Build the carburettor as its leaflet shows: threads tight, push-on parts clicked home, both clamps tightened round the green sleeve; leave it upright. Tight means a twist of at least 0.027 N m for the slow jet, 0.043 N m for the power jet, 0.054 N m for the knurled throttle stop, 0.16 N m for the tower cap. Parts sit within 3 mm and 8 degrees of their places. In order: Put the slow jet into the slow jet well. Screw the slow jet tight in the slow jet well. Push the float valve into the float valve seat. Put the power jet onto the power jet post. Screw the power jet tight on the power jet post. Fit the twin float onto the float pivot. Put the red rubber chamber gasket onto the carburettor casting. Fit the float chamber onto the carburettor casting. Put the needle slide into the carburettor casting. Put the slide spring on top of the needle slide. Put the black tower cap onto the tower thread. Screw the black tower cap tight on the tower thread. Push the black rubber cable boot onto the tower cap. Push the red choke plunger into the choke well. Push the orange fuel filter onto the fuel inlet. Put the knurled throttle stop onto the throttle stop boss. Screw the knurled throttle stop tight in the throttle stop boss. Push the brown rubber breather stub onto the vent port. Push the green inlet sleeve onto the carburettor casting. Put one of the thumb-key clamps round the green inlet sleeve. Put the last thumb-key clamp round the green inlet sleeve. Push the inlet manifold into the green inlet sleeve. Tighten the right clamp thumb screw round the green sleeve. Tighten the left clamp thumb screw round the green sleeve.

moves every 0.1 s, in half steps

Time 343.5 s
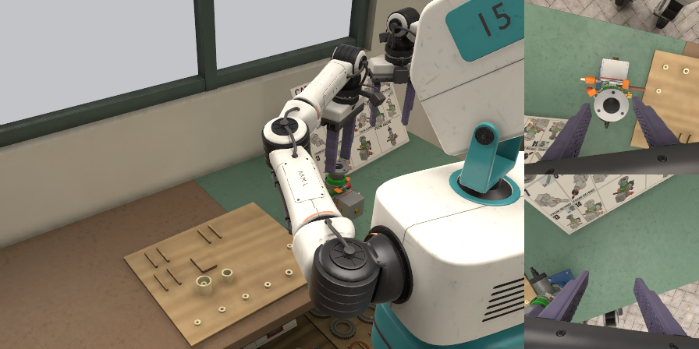C534 R582671567500600500600500509074e630618511 L546681532499600500445500416068e512629467

hold
hold
L499500501500500500466
hold
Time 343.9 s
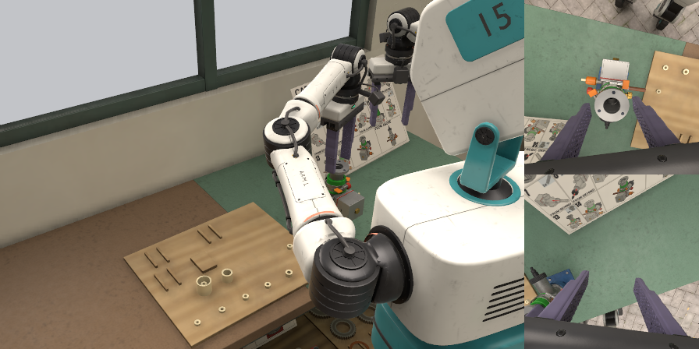C534 R582671567500600500600500509074e630618511 L546681532500600500445500417068e512629467

hold
hold
hold
hold
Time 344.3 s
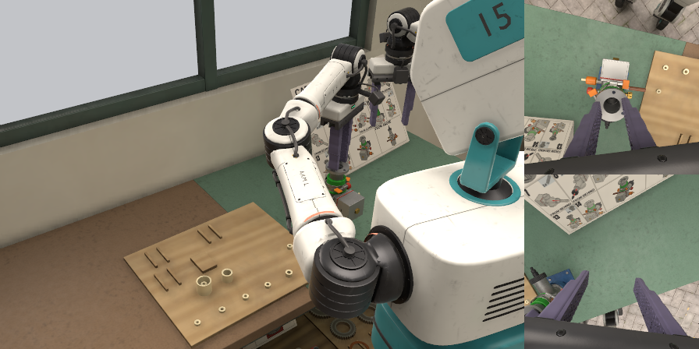C534 R582671567500600500600500509074e630618511 L546681532500600500445500417034e512629467

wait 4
L499502499
L499506499
L500510500
L501512501
